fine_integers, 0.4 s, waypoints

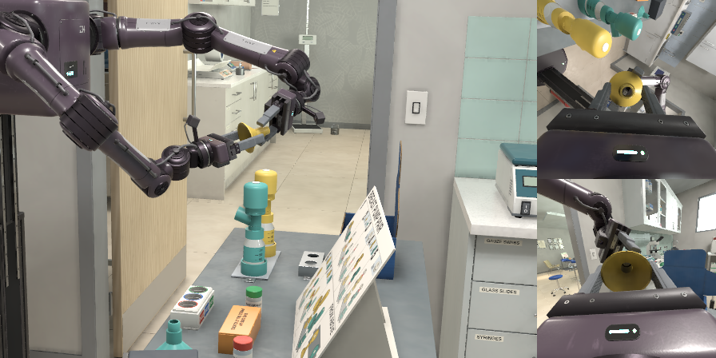R 561 82 1162, 75 62 26, 64 -77 0, 79. L 584 103 1171, -41 -80 -44, 14 -53 84, 55. Base. Camera 920 -1736 1471, -16 96 -22, 98 17 3
56115,8181,116202,-15480,-5532,-20098,7857,58417,10270,117135,20641,-946,-5303,5492,0,0,0

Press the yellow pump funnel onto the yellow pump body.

55294,8394,116268,-16113,-5411,-19550,6608,59067,11408,117837,20645,-943,-5296,5551,11,4,0
